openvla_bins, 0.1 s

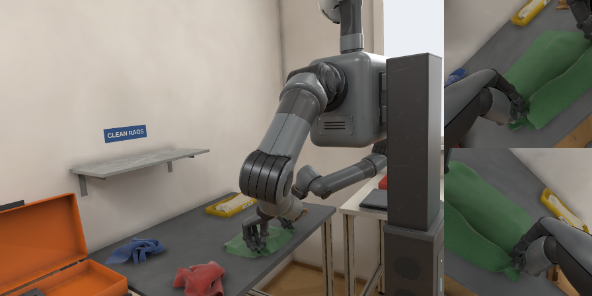R 254 304 1187, 13 98 11, -79 4 61, 0, tips 15 39 123, 24 50 125, 6 51 125, -13 51 121. L 129 331 1031, 12 99 10, 67 -1 -75, 0, tips 17 -43 124, 24 -55 125, 6 -52 125, -13 -51 121. Base. Camera 502, -8 -99 -13

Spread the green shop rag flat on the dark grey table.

128 127 128 128 128 128 67 128 121 129 128 133 128 128 132 128 128 131 128 128 127 128 128 128 128 67 128 136 128 128 124 127 128 125 128 127 124 128 128 128 128
